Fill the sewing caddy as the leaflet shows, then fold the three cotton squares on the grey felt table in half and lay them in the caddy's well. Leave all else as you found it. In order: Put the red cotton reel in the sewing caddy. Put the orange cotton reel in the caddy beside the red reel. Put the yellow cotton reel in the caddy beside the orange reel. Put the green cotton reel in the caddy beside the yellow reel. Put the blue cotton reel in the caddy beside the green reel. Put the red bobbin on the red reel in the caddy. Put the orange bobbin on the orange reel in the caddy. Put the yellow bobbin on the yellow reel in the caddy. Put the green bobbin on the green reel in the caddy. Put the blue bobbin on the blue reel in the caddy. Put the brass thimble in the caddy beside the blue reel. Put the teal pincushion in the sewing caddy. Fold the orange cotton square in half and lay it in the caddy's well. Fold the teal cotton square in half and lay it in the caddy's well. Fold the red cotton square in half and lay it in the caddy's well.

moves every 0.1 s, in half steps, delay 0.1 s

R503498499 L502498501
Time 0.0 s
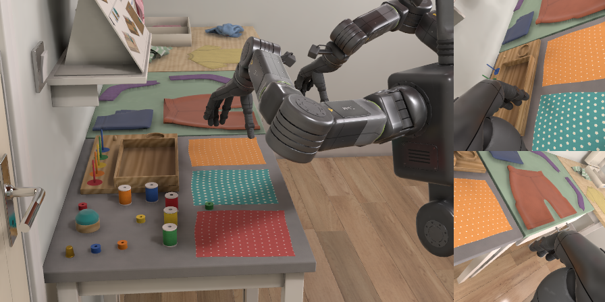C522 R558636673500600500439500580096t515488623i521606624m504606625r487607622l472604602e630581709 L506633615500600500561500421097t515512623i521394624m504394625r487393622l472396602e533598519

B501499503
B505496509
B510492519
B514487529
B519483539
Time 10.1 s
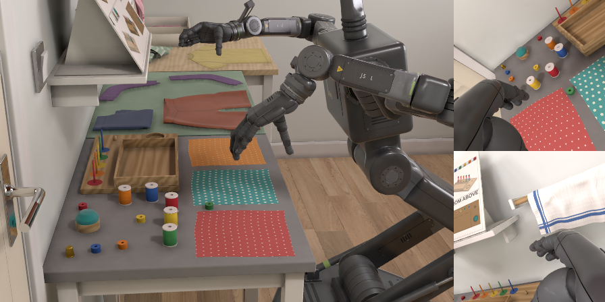C522 R482610739473532409407469517096t515488623i521606624m504606625r487607622l472604602e583615819 L520633577500600500600500510097t515512623i521394624m504394625r487393622l472396602e616598549

R483440517420504458500e494492498
R478440524416504456500
R472446532414504456500
R468452539411504454500
R465460546409504452500
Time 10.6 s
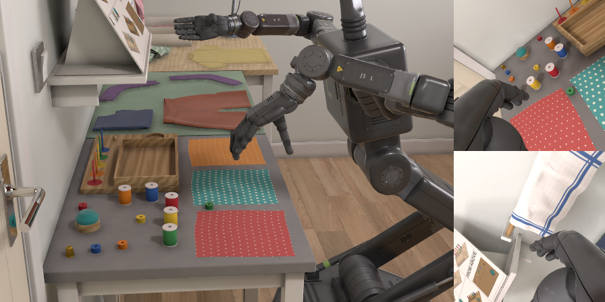C522 R477593743470472409405522524096t515488623i521606624m504606625r487607622l472604602e581613819 L520632577500600500600500510097t515512623i521394624m504394625r487393622l472396602e616598549

R462472554406504448500
R460484557405506447500
R460496559403506447500e489500500
R460512557403508447500
R462524554405508447500
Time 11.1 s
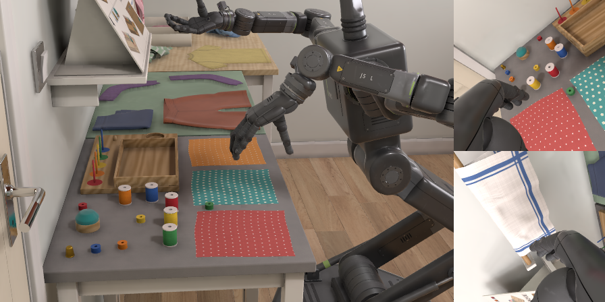C522 R466585759443431456427568487096t515488623i521606624m504606625r487607622l472604602e579611819 L520632577500600500600500510097t515512623i521394624m504394625r487393622l472396602e616598549

R466538549405508446500
R471548540405508446500
R479556532408510444500
R485562522410510445500
R490566513414510447500
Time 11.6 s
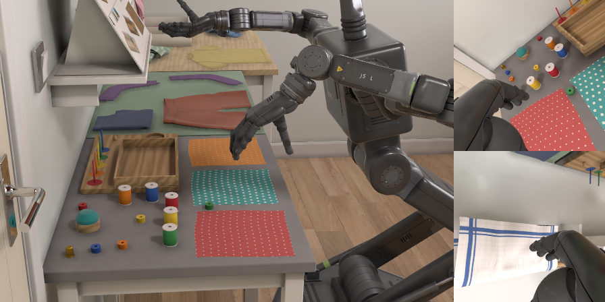C522 R457596773412455516457560432096t515488623i521606624m504606625r487607622l472604602e576611819 L520632577500600500600500510097t515512623i521394624m504394625r487393622l472396602e616598549

R494568504415510447500
R497566497418512446500
R503560488424512448500
R507556481427510450500
R512550475431510451500
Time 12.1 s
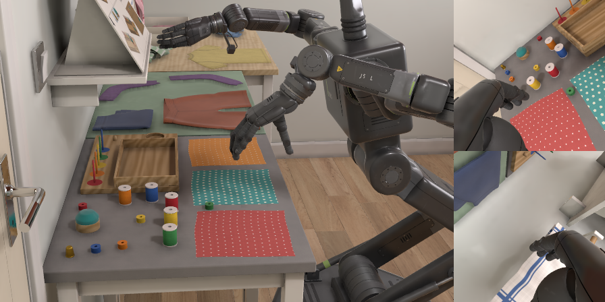C522 R455616775409520536467514407096t515488623i521606624m504606625r487607622l472604602e573612819 L520632577500600500600500510097t515512623i521394624m504394625r487393622l472396602e616598549

R515542474437510454500
R518534471441508458500
R519528469447508460500
R519520467451506461500
R519514469456506465500
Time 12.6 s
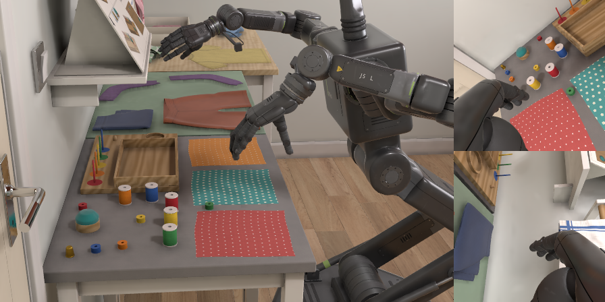C522 R460629767429569517457477413096t515488623i521606624m504606625r487607622l472604602e570612818 L520632577500600500600500510097t515512623i521394624m504394625r487393622l472396602e616598549

R517510472462506470500
R511506477467504474500
R505502483472504478500
R495500490476504484500
R489498496482502491500
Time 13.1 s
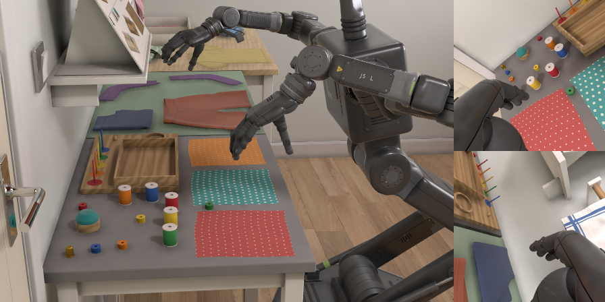C522 R464632759450586493445462426096t515488623i521606624m504606625r487607622l472604602e567613818 L520632577500600500600500510097t515512623i521394624m504394625r487393622l472396602e616598549

R487498499489502496500
R492498499494502498500
hold
R500498500
hold
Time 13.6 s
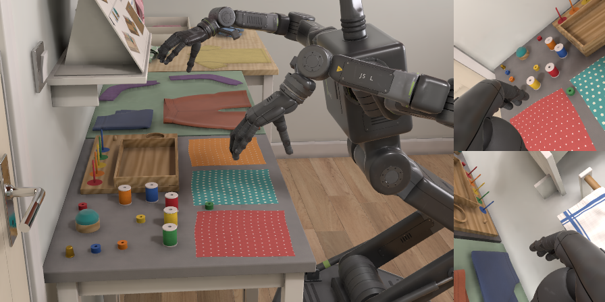C522 R462632758454588485442458431096t515488623i521606624m504606625r487607622l472604602e565613817 L520632577500600500600500510097t515512623i521394624m504394625r487393622l472396602e616598549

hold
hold
hold
hold
R499498497
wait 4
Li499500500m500508500r500502501
Li497500500m500530494r500525500l501510505
Li495500500m501553474r501555484l504540505
